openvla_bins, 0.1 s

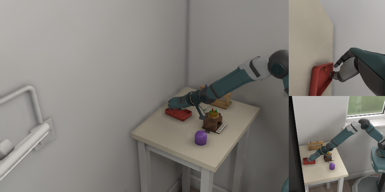R 148 60 1591, -2 28 96, -100 -8 1, 7, tips 16 31 124, 16 63 126, 7 43 74. Camera 923, -5 -86 -51

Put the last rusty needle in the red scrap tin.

131 125 124 122 131 133 8 129 131 127 129 125 127 128 128 128
